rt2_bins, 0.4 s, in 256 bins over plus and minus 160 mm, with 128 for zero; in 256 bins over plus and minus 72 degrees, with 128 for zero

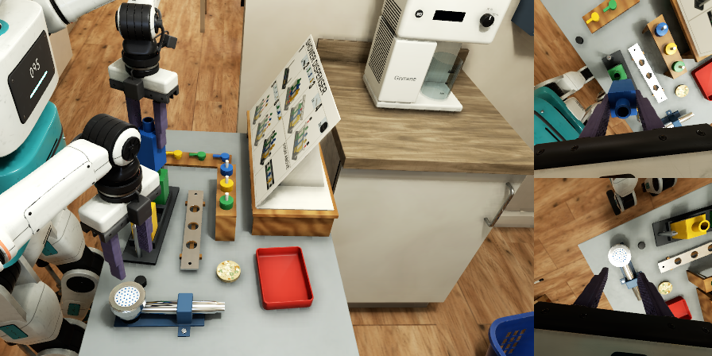R 344 -276 1013, 0 1 -100, 54 84 1, 60. L 345 10 1065, 0 1 -100, 91 -42 0, 46. Base. Camera 482 -769 1638, 13 75 -65, 99 -8 10

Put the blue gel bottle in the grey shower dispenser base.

0 128 94 128 128 128 135 136 122 109 71 128 128 151 183 128 128 128
